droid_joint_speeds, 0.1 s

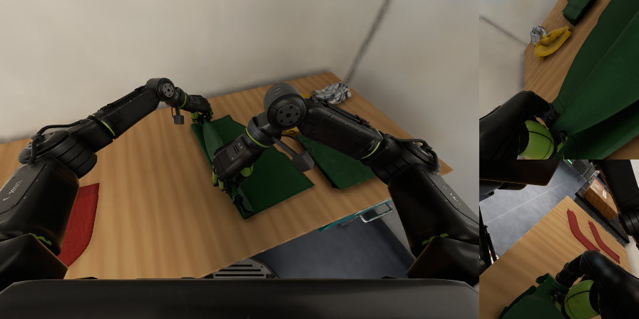R joints 65 26 -62 119 93 -81 -26, 304 13 989, 1 0 -100, -39 92 0, 0, tips 16 44 122, 20 59 125, 4 59 125, -13 54 122, -28 56 110. L joints 70 29 -73 60 88 -50 -48, 651 149 878, 22 9 -97, -41 91 -1, 0, tips 16 -44 122, 20 -60 125, 4 -58 125, -13 -54 122, -28 -56 109. Torso joints 430. Base. Head 0 54. Camera 97 1 1389, 58 0 -81, 0 -100 0

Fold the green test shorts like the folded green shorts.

[0.00, 0.00, 0.00, 0.00, 0.00, 0.00, 0.00, 1.00, 0.000, 0.000, 0.000, 0.000, 0.000, 0.000, 0.000, 0.000, 0.000, 0.000, 0.000, 0.000, 0.000, 0.000, 0.000, 0.00, 0.00, 0.00, 0.00, 0.00, 0.00, 0.00, 1.00, 0.000, 0.000, 0.000, 0.000, 0.000, 0.000, 0.000, 0.000, 0.000, 0.000, 0.000, 0.000, 0.000, 0.000, 0.000, 0.000, 0.000, 0.000, 0.00, 0.00, 0.00]
